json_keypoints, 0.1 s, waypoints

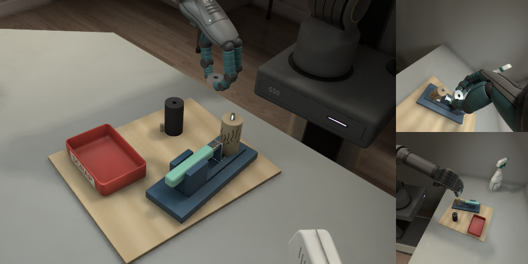R 493 15 923, 0 0 -100, 23 97 0, 16, tips 13 25 104, 20 53 105, 5 53 105. Camera 918 315 1259, -61 -46 -65, -64 76 6
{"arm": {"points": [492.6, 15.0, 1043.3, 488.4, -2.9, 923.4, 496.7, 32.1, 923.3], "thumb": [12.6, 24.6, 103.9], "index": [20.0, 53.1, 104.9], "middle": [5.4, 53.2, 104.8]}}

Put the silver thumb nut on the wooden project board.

{"arm": {"points": [500.1, 2.3, 1043.7, 495.8, -8.3, 923.7, 503.8, 11.8, 923.6], "thumb": [14.1, 39.6, 98.9], "index": [18.4, 44.5, 102.0], "middle": [5.2, 45.4, 101.8]}}
